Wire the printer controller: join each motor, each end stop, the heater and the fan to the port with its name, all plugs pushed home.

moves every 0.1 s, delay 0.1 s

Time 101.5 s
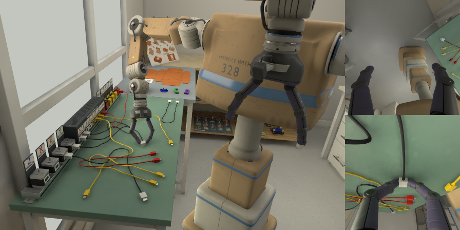C524 R476642490510590457597500524014t500485645i500516646e469532552 L550555364500600500424500565126t500575646i500426647e606476368

R503500502t500536476i500451462
R503496501
R501489500500502500500
R496477493500509500500t500533479i500453465
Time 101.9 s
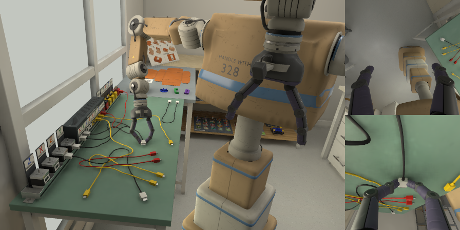C524 R476640490510590457597500523013t500486644i500515645e470531553 L550555364500600500424500565126t500575646i500426647e606476368

R492468486500517500500t500528484i500459473
R483465474500526500500t500523489i500465481
R476468464500533499500t500517492i500473487
R469475457500537499500t500519492i500472486
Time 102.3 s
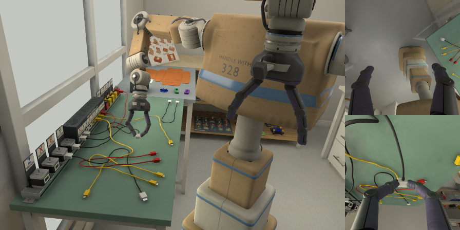C524 R469627480495590457599500487014t500486645i500516646e471528554 L550555364500600500424500565126t500575646i500426647e606476368

R466483454501538500500t500523489i500466482
R465488451501538500500t500527486i500462477
R463491449500538501500t500530482i500458472e457514424
R462495450500538501500t500533479i500454467
